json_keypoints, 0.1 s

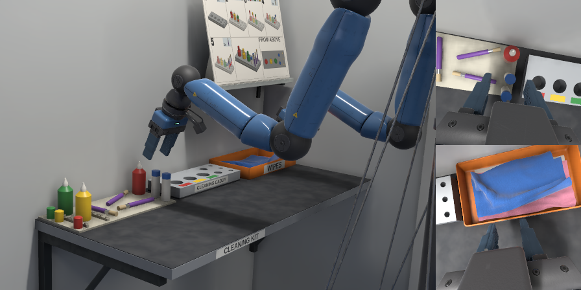R 529 -207 110, 49 2 -87, 4 -100 0, 39. L 595 274 137, 42 1 -91, 3 -100 0, 57. Base. Camera -567 1476 517, 61 -77 -21, -78 -63 5
{"right": {"points": [470.4, -209.2, 215.2, 528.0, -176.9, 110.6, 530.1, -236.2, 110.3]}, "left": {"points": [545.2, 272.4, 246.3, 596.6, 235.1, 137.3, 594.2, 312.4, 137.2]}, "base": [0.0, 0.0, 0.000]}

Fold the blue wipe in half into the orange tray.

{"right": {"points": [460.3, -216.1, 216.2, 515.9, -184.2, 110.3, 517.7, -244.3, 110.2]}, "left": {"points": [545.4, 272.4, 246.2, 596.8, 235.2, 137.2, 594.3, 312.4, 137.1]}}
